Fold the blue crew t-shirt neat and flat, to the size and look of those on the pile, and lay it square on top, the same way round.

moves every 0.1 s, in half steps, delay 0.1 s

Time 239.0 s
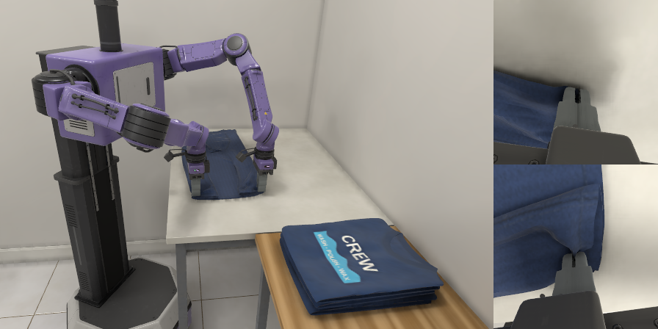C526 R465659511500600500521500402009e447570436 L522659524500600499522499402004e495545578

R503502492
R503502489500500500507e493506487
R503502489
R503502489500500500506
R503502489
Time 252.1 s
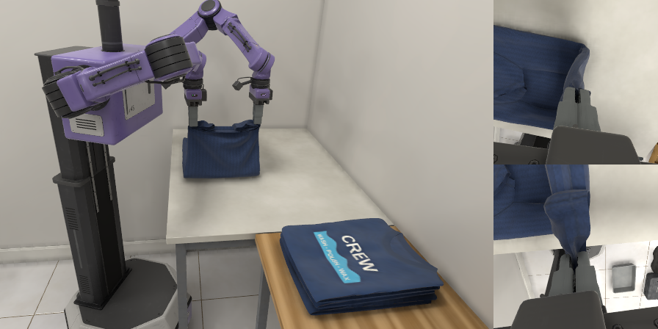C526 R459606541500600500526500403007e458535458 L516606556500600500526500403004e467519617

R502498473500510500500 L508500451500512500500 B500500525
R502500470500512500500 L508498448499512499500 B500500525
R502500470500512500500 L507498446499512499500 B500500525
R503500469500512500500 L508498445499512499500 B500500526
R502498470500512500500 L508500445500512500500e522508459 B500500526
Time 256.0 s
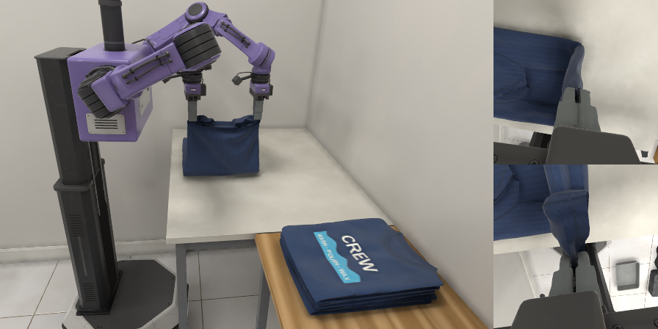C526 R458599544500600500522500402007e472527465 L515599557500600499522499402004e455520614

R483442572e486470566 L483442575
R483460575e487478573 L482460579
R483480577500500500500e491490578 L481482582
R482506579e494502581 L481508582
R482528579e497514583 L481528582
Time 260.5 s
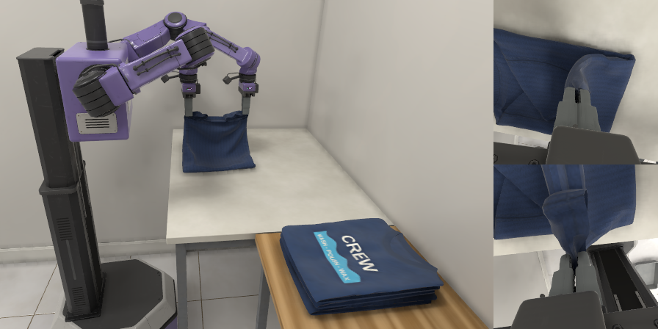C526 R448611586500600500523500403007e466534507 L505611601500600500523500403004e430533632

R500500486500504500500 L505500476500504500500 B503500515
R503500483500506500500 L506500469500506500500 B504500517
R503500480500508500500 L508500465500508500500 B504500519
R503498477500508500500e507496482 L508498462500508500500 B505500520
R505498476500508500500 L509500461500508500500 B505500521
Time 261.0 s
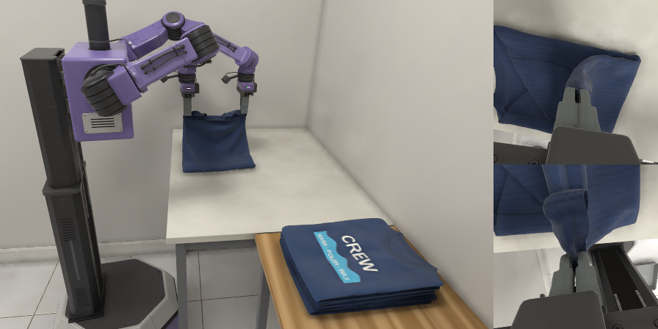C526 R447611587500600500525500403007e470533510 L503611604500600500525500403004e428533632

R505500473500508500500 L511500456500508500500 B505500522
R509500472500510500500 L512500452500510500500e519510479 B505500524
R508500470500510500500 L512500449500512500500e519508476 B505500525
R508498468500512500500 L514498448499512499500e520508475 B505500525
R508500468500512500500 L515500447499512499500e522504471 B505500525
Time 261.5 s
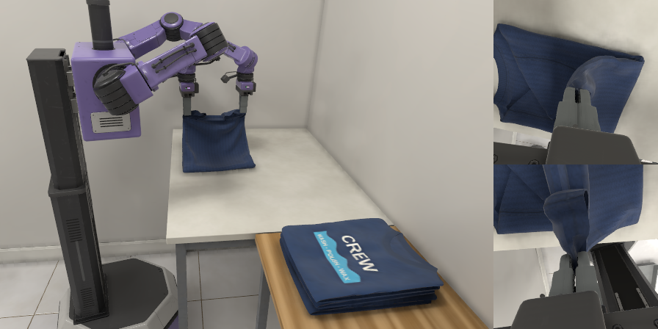C526 R446611588500600501527501404007e476531514 L502611606499600500527500404004e426534632

R509500466499512501500 L517500442500512500500e522506468 B505500526
R511500465497512500500 L518500441501512499500e523506467 B506500526
R511500465497512500500 L517500442501512499500 B506500526
R511500465500512500500 L518500441500512500500 B506500525
R511498465500512500500 L518498441500512500500 B505500525
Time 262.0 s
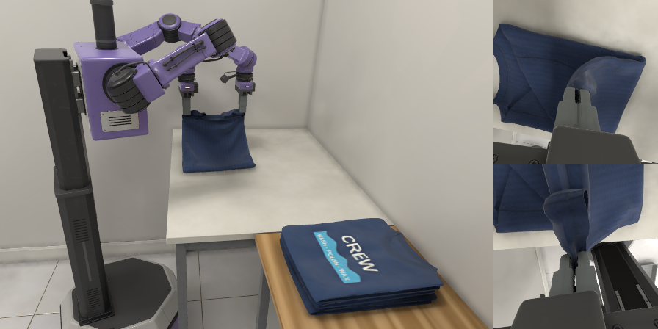C526 R446611588500600500527500404007e482529518 L502611606500600500527500404004e424535631

R511498465500512500500e511492468 L517498440500512500500 B505500524
R511500465500512500500e512494469 L518498441500512500500 B505500524
R512500466500512500500e510494470 L518500444500512500500 B505500523
R512500469500512500500e509492472 L518502447500512500500 B505500522
R510500470500512500500 L517502448500510500500 B504500521
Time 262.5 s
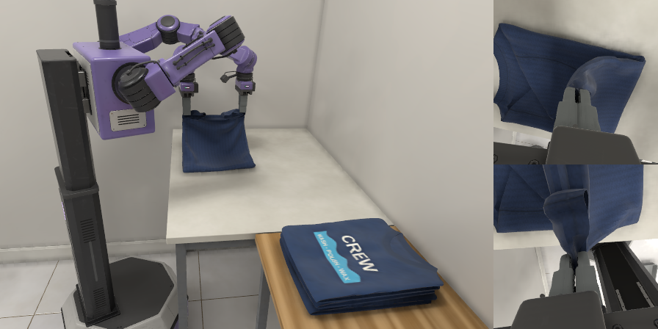C526 R446611588500600500527500404007e488527521 L502611606500600500527500404004e424537628

R509500469500510500500 L515500449499510499500 B504500519
R509500472500510500500 L515498452499510499500 B504500518
R509498472500510500500 L515498452500510500500 B504500516
R510500476500510500500 L515500458500510500500 B503500514
R509500478500508500500 L515500461500508500500e516514476 B503500512
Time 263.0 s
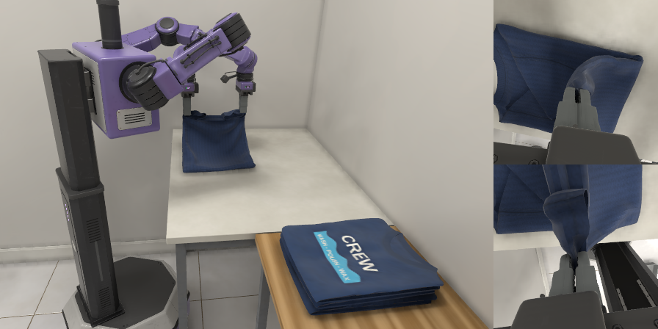C526 R447611587500600501526501403007e492525523 L503611605500600500526500403004e424538625

R507500479500508500500 L513500465501508499500 B502500510
R506498483 L510500470501506499500 B502500509
R506500486497506500500 L509500475500506500500 B501500506
R506500489 L507498479500504500500 B501500504
R506500492500504500500 L506500483500504500500
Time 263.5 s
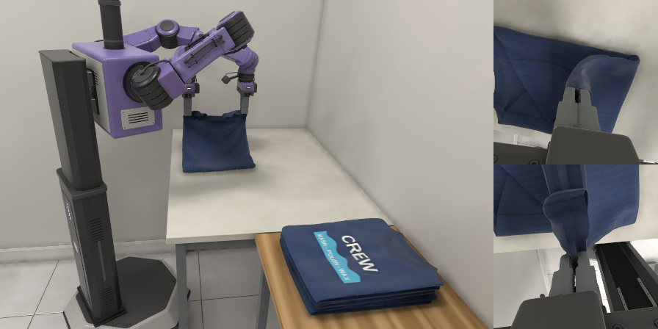C526 R447611586500600500524500403007e493524524 L504611602500600500524500403004e424540623

R504500493500504500500e507504493 L506500486
R503500494 L504500490500502500500
R501500496 L504498493
L501500496500502500500
R501500499 L501500499
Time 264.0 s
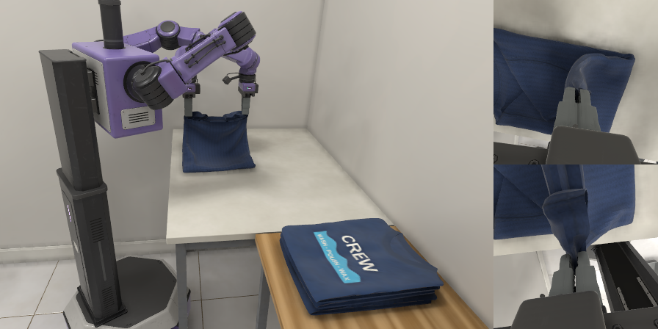C526 R448611585500600500523500403007e494524523 L505611600500600500523500403004e425541621

hold
hold
hold
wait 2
R497504506 L497504508
R496510513 L497510517500498500500
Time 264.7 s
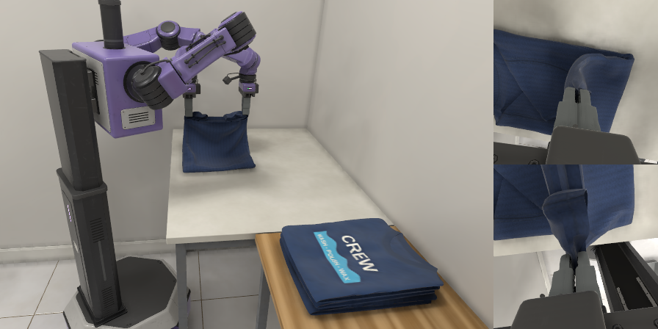C526 R449611585500600500522500403007e494524522 L505611600500600500522500402004e425541621

R494522523500498500500 L494522528
R492534535 L491536537
R489550546e492530555 L488550548
R486560555e489542566 L486560558
R485568562 L485566565
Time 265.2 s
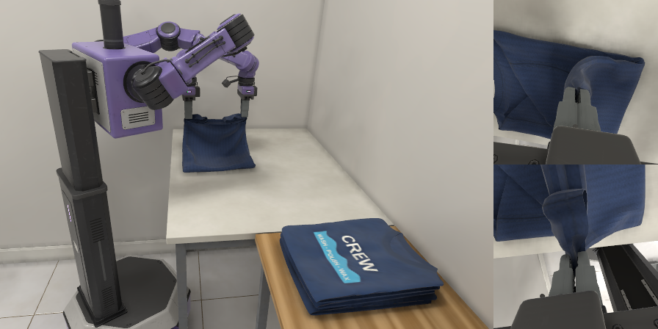C526 R447618591500600500523500403007e493529532 L504618607500600500523500403004e424543626

R485572565 L483572569
R485576568 L483574572
R483576566e473558567 L483576569e489542538
R483576566e473564565 L485576568
R483574563 L485574565
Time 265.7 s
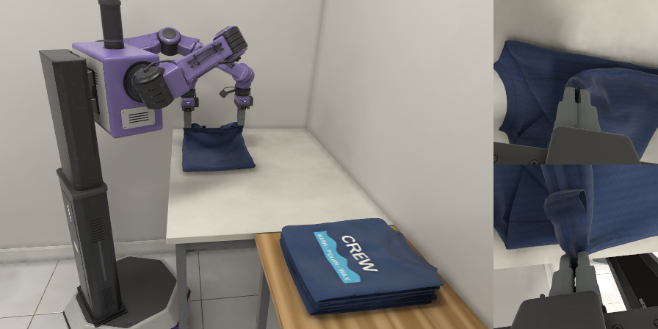C526 R444633604500600499523499403007e488540547 L500633621500600500523500403004e422551634

R486570561 L485568562
R488564554 L486564558
R488556548 L488556551
R488550542e477552531 L491550545
R491542537e478542524 L491542537
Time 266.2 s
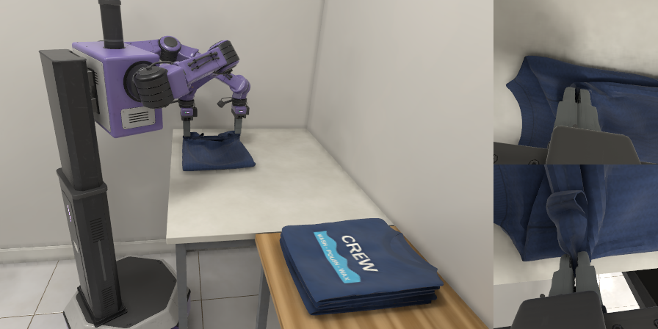C526 R441647616500600499523499403007e481551556 L497647633500600500523500403004e421559637

R494534528e484538518 L492534530
R495522521 L494524520
R497514514 L497514514
hold
R500504503
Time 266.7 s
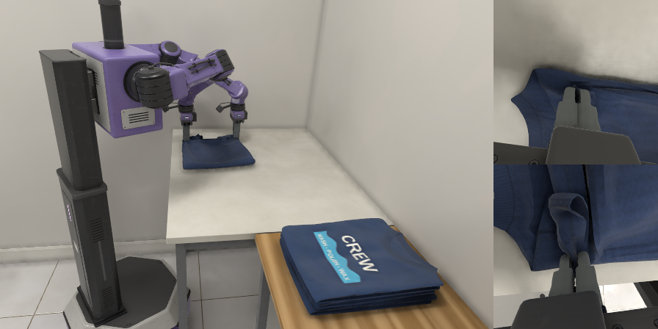C526 R440652621500600500523500403007e478557559 L496653638500600500523500403004e420562638

hold
hold
hold
hold
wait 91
R499500504500500500509 L499500504500500500510
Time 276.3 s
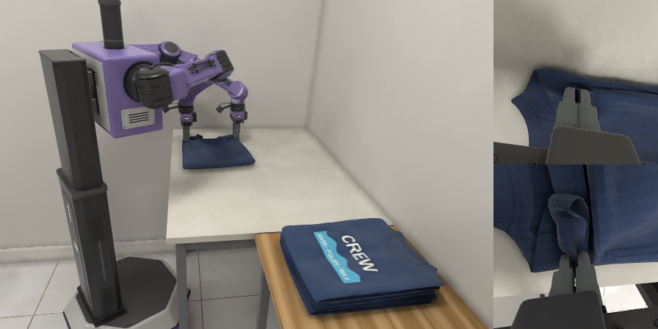C526 R440653621500600500523500403007e478557559 L496653638500600500523500403004e420562638

R497500508500500500521 L498500510500500500522
R496498513 L497496514
R495498515500502500512 L497494514500500500514
R497498514 L498490507
R497500511500500500510 L499490499500500500510
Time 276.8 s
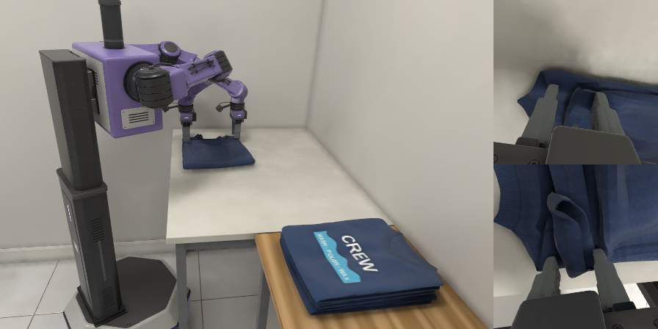C526 R439653623500600500523500403040e477557560 L496652641500600500523500403040e419562639

R500502508 L502496490
R498506507500500500504 L503504483500500500504
R499508504 L503514486
R500510503 L502518490
L501516496
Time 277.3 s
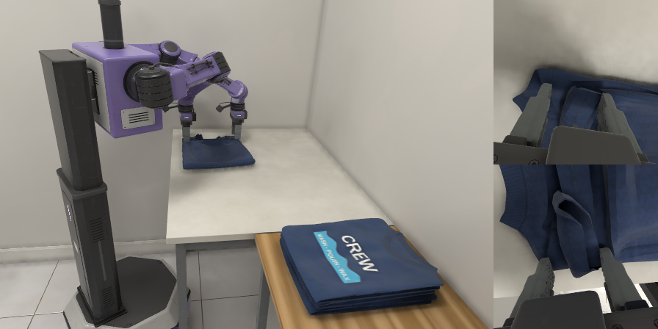C526 R439654625500600500523500403054e475559561 L496653638500600500523500403054e420562638

hold
hold
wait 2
R499504501 L499502501
R499506504 L499506504
R497506511 L497506511
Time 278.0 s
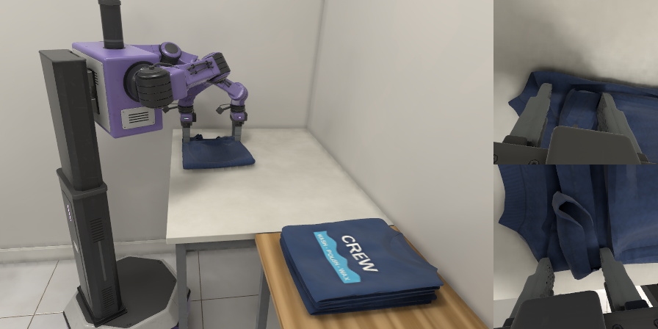C526 R439654625500600500523500403054e475559561 L496654638500600500523500403054e420563638

R497504517 L497506517
R494502523 L495502524
R491502525 L492502530
R492500530 L492500532
R492500530e483520511 L491500534
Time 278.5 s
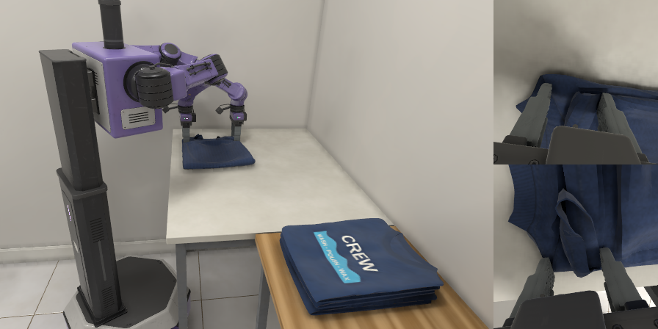C526 R438655629500600499523499403054e472562563 L495655642500600500523500403054e419564639

R494500531e481522507 L492500532
R494500528e486530505 L492500530
R494500523e487524504 L495500524
R497500517e493522501 L495498518e494506508
R498500510
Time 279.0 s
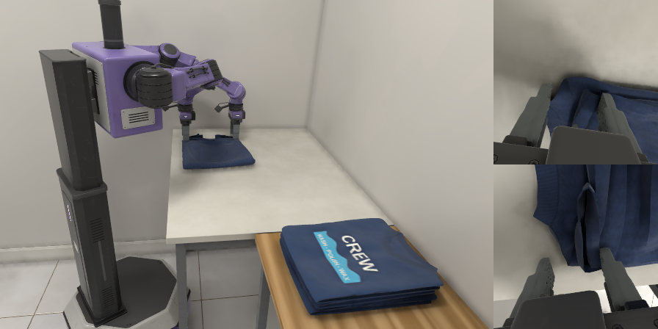C526 R437655635500600499523499403054e468567565 L494655648500600500523500403054e418565641

L499500504
hold
hold
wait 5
R499500504 L499500504
R497500508 L497500508
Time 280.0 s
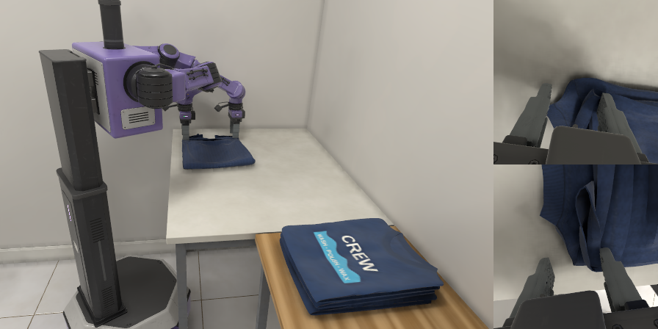C526 R436655636500600500523500403054e468568565 L494655649500600500523500403054e418565642

R495502515e487520504 L495500515
R494502520e484526504 L495502521
R497502517e489528503 L494502528
Re494518500 L494502528
R499500504 L494502523
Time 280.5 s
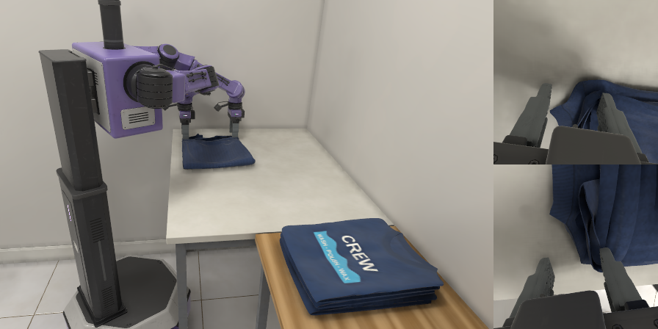C526 R436656639500600499523499403054e465572566 L493655653500600500523500403054e417566643

R500500503
hold
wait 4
L501498499
hold
hold
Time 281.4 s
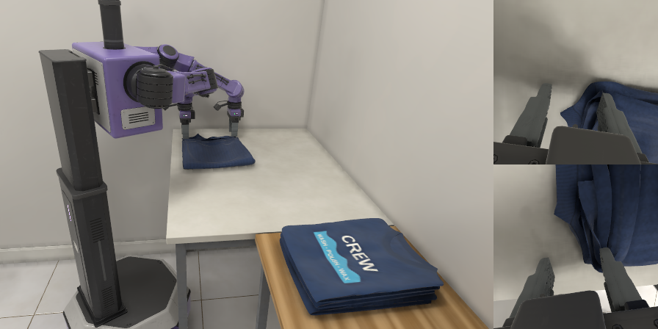C526 R436656639500600500523500403054e465573566 L492655655500600500523500403054e416566643

hold
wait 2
R500498497501498501490 L500500503500500500492
R501496496503498500480 L501500504500500500484
R500492494 L500496506
R501486496500500500496 L500488506500500500496
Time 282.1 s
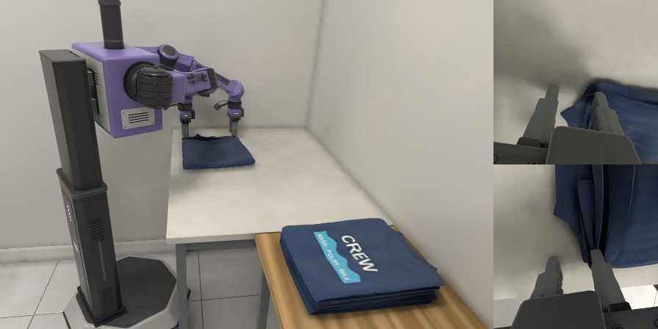C526 R436655639500600500523500403034e467572565 L492655655500600500523500403038e417567643

R501476496500500500500 L499476504
R502466493 L500466500
R502454484 L502454490
R505442470e538456485 L503444477
R508438451e553450471 L505438465
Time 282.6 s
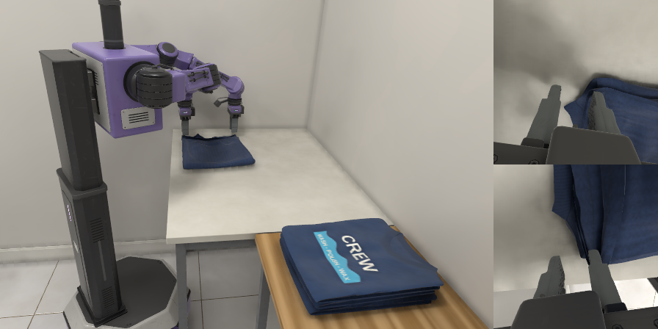C526 R436649637500600501524501403030e470566564 L492649655500600500523500403034e415561644

R510438435e563446462 L507438455
R511450425 L507450452
R510464427 L505462456
R507480446 L505480470
hold
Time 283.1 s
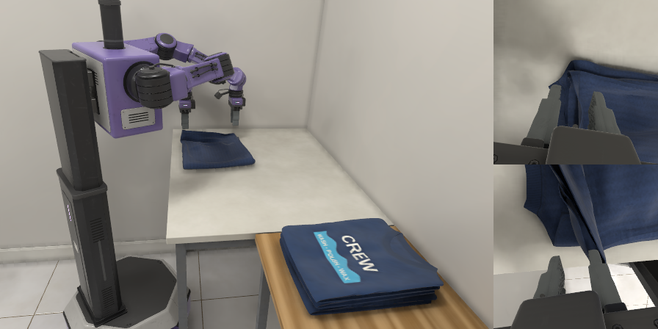C526 R438638624500600501524501403030e482555556 L494638647500600500523500403034e415553643

R502498490 L501498496
hold
hold
hold
hold
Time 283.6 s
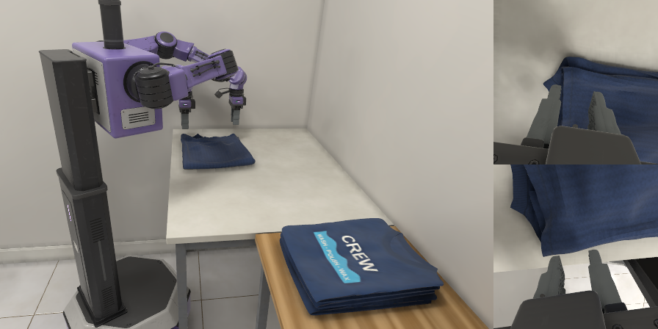C526 R438638622500600501523501403030e483555556 L494638646500600500523500403034e415553643

hold
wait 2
R509500478500500500504 L499500482500508500504
R519500454500500500510e535492470 L499500465500516500509e500500500
R530502433e548484454 L498502449500524500500
R535504424500502500507e552488447 L498504441500528500507
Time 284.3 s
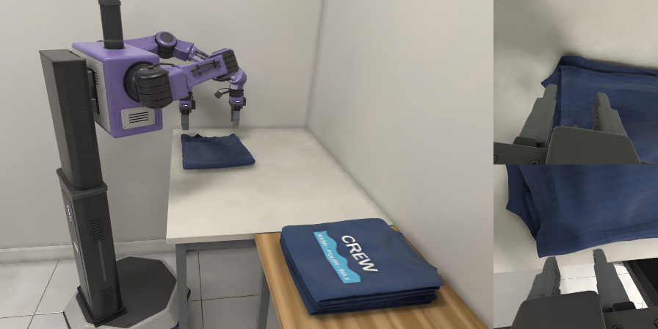C526 R440638618500600501524501403040e487554552 L494638643500600500518500402043e415553643

R537508420e551484443 L498508438500534500500
R536512419500502500508e548490443 L498512438500536500507
R534516420e544494444 L498516441500540500500
R533522424499500501508e541498444 L497522442500542500507
R530526430e532506453 L498526446500544500500
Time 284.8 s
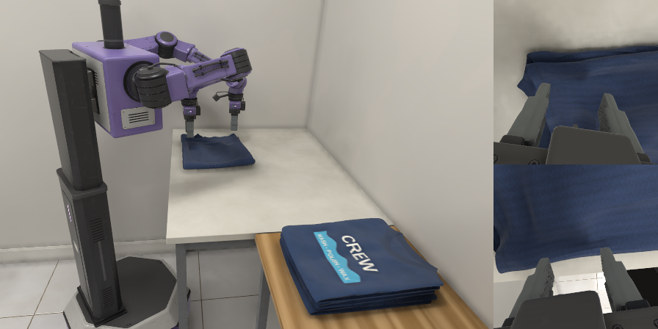C526 R447640601500600501523501403063e497551540 L494640630500600500493500400064e417553641

R527532438497500500507e529506455 L498532452500544500507
R521534449e520514469 L499534462500542500500
R518536461499500499505 L498536472500540500505
R512536472 L498536480500536500500
R509536480500500500505 L499536484499532499504
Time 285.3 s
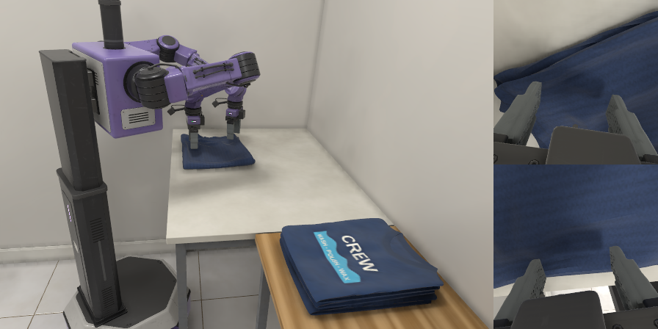C526 R452647590500600500523500403075e501554533 L493647621500600500463500407076e419558639

R504534487 L499534490499528499500
R503532494 L500532494500526500500
R500530497 L500530497500518500500
R500526500 L500526500
R501522499e499520504 L500522500
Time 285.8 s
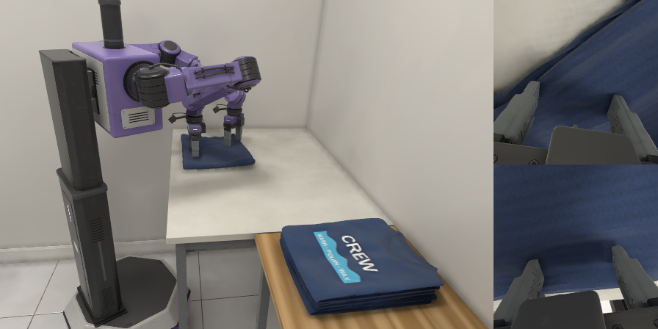C526 R453654588500600500523500403080e502557533 L493654620500600500447500415080e420562638

R500516500 L499516501
R500512500 L500512500
R500508500 L500510500
R500506500
hold
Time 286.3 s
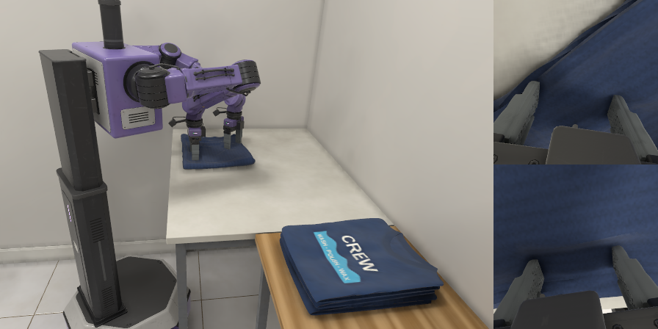C526 R453657588500600500523500403080e502559534 L493657620500600500446500416080e420564638

hold
L500502500
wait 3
R500502500
R500504500 L500504500
R501504496500498500500 L500504500500498500500
R504502493500496500500 L497504500500494500500
R507502485500490500500 L496504499500490500500
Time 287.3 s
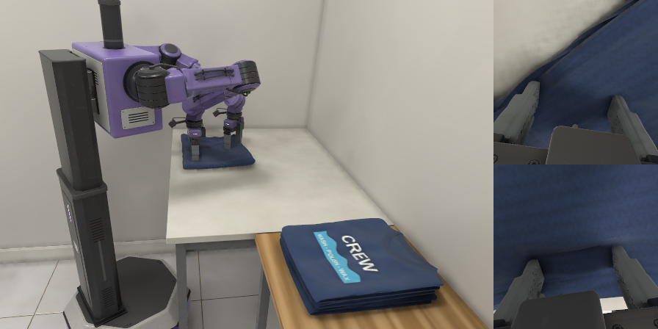C526 R453657587500600500523501403080e502559533 L493657620500600500447500415080e420564638

R513502479500486500500 L493502498500484500500
R518502469500480500500 L492502497500480500500
R521502464500476500500e518502461 L489502494500476500500e497494508
R523502458500472500500e518504458 L486504494501474501500
R525502457500470500500e518502455 L483504491501470501500
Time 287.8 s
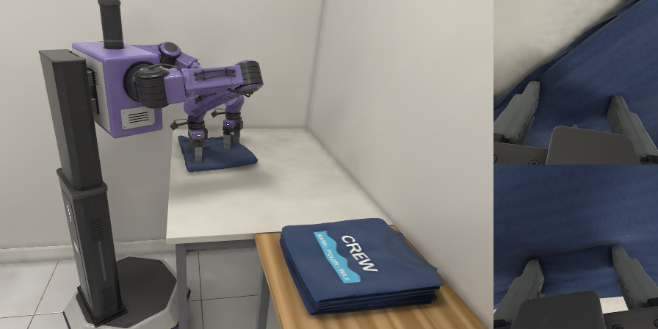C526 R456657582500600501536501407080e505559527 L491657619500600500459500409080e420563639

R525502457499470499500e516500456 L480502491500468500500
R525502457499468499500 L479502490500468500500
R525502457499468499500 L476502490500468500500
R526502458500468500500 L475504488500468500500
R522502462500472500500 L478504488500472500500
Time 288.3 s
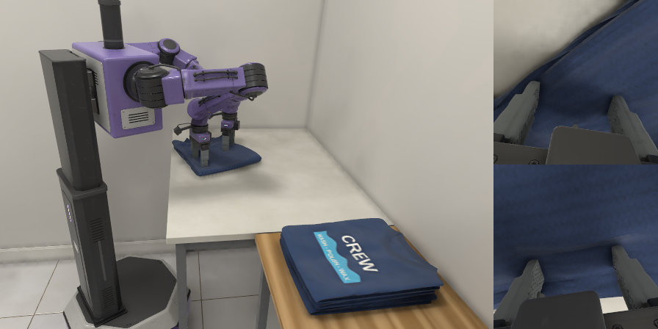C526 R461657573500600501556501417080e508559518 L487657617501600500480500402080e419559640

R519502468500476500500 L480504488499474501500
R515502475500480500500 L483502491500480503500
R513502482500486500500 L486502494499484501500
L490504496
R504502493497496500500 L494504497500496500500
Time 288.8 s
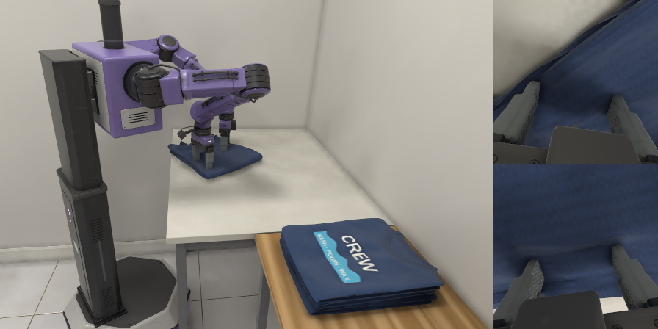C526 R464657568500600501566501425080e509558512 L484657616500600499494499400080e418556640

Re500506500
R501502499
R500502500500500500500
hold
hold
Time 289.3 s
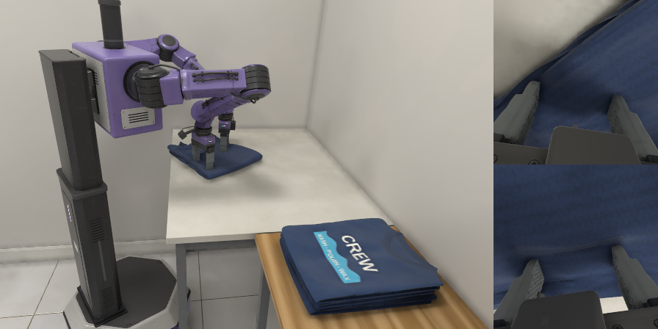C526 R464657568500600500567501426080e509558512 L484657615500600500495500400080e418556640

hold
R504502496500496500500 L494502497501496501500
R506502492500492500500 L492502494501492501500
R510502485500486500500 L486502491500488500500e497494503
R513502479500482500500 L482504490500482500500e497492503
R519502473500478500500 L476504487500478500500e497490503
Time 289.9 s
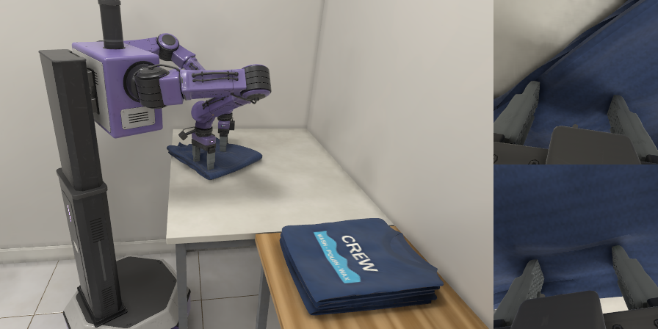C526 R466657566500600501572501430080e510558509 L482657615501600500501500400080e418555640

R520502469500474500500 L471504484500472500500e496482501
R522502468500470500500 L466502480500470500500e497480500
R522502468500468500500 L465502478500468503500
R520502469499468499500 L462502475500468503500
R520502469499468499500 L462504475500468503500
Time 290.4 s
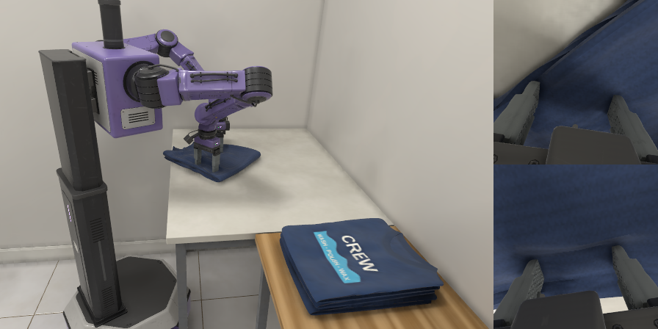C526 R470657560499600501584501446080e510558501 L476657611500600500521500402080e417550640

R520502472499468499500e501502460 L459504475500468500500
R519502473500468500500 L458502474500468500500
R516502473500468500500 L458504471500468500500
R516502473500468500500 L457502469500468503500
R516502476500468500500 L457504469500468503500
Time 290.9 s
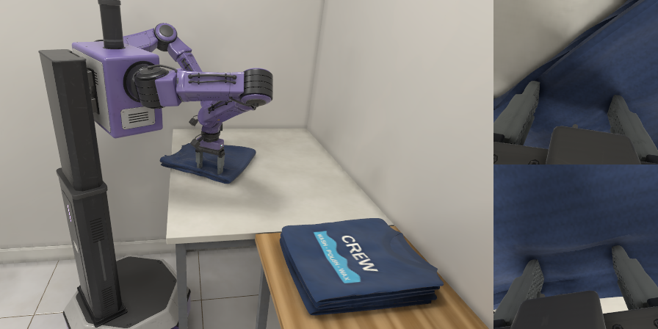C526 R473657555500600501594501466080e510558493 L468657605501600500543500410080e417543637

R515502478500468500500 L455504468500468503500e503472480
R513502479500468500500 L455502465500468500500e505474479
R513502479499468499500 L454502464500468500500
R512502480499468499500 L454502464500468500500
R510502482499468499500e496504479 L453504462500468503500
